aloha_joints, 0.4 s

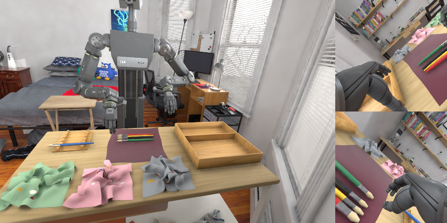R joints 4 23 -36 112 -9 -66 45, 469 -119 65, 16 0 -99, 99 0 16, 20, tips 13 23 105, 20 56 106, 6 56 106, -8 34 55, -18 33 50. L joints -18 48 -29 141 -15 -65 59, 360 197 128, 26 0 -97, -97 0 -26, 81, tips 13 10 103, 18 -89 104, 3 -90 105, -11 -90 102, -24 -88 86. Torso joints 822. Base. Camera 1273 -71 499, -89 26 -37, 25 96 8
[-0.317, 0.840, -0.502, 2.456, -0.259, -1.134, 1.037, 1.00, 0.013, 0.010, 0.103, 0.018, -0.089, 0.104, 0.003, -0.090, 0.105, -0.011, -0.090, 0.102, -0.024, -0.088, 0.086, 0.078, 0.405, -0.621, 1.949, -0.165, -1.143, 0.780, 0.25, 0.013, 0.023, 0.105, 0.020, 0.056, 0.106, 0.006, 0.056, 0.106, -0.008, 0.034, 0.055, -0.018, 0.033, 0.050, 0.822, 0.000, 0.000, 0.000]

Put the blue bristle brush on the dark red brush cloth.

[-0.317, 0.839, -0.502, 2.455, -0.260, -1.134, 1.036, 1.00, 0.013, 0.010, 0.103, 0.018, -0.089, 0.104, 0.003, -0.090, 0.105, -0.011, -0.090, 0.102, -0.024, -0.088, 0.086, 0.012, 0.626, -0.473, 1.908, -0.038, -0.866, 0.783, 0.25, 0.013, 0.023, 0.105, 0.020, 0.055, 0.106, 0.006, 0.056, 0.106, -0.008, 0.034, 0.055, -0.018, 0.033, 0.049, 0.822, 0.000, 0.000, 0.000]
